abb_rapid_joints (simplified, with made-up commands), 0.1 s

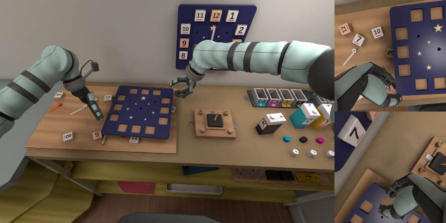R joints 98 34 -97 68 131 -60 165, 608 2 96, 21 82 -53, -13 -51 -85, 28, tips 12 19 105, 17 59 106, 4 60 105. L joints 52 55 -32 83 136 -134 121, 470 264 89, -65 -55 -53, -40 -34 85, 28, tips 13 -19 104, 18 -60 105, 4 -60 105. Torso joints 225. Base. Head 3 44. Camera 152 5 541, 61 3 -79, 5 -100 -1
T_ROB_R: MoveAbsJ [98.0,34.4,-97.3,68.1,130.8,-59.7,165.3], v10, fine, tool0;
T_ROB_R: g_MoveTo 27.7;
T_ROB_R: Set_thumb [12.3,19.2,104.5];
T_ROB_R: Set_index [17.4,59.3,105.6];
T_ROB_R: Set_middle [3.5,59.7,105.0];
T_ROB_L: MoveAbsJ [51.8,54.9,-32.4,82.9,136.3,-134.1,121.3], v10, fine, tool0;
T_ROB_L: g_MoveTo 28.4;
T_ROB_L: Set_thumb [12.7,-18.7,104.2];
T_ROB_L: Set_index [17.6,-59.6,105.1];
T_ROB_L: Set_middle [3.6,-59.9,105.0];
Set_torso [225.2];
Set_base [0.0,0.0,0.0];
Set_head [2.8,43.9];

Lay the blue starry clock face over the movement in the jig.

T_ROB_R: MoveAbsJ [97.0,33.9,-97.6,67.7,129.8,-58.6,165.1], v100, fine, tool0;
T_ROB_R: g_MoveTo 27.6;
T_ROB_R: Set_thumb [12.8,19.7,104.2];
T_ROB_R: Set_index [17.5,58.9,105.3];
T_ROB_R: Set_middle [3.5,59.8,105.0];
T_ROB_L: MoveAbsJ [51.4,54.7,-32.2,83.0,135.8,-134.0,121.1], v30, fine, tool0;
T_ROB_L: g_MoveTo 28.6;
T_ROB_L: Set_thumb [12.8,-18.6,104.2];
T_ROB_L: Set_index [17.6,-60.0,105.1];
T_ROB_L: Set_middle [2.8,-59.8,105.0];
Set_base [0.2,0.1,0.0];
Set_head [2.9,43.9];
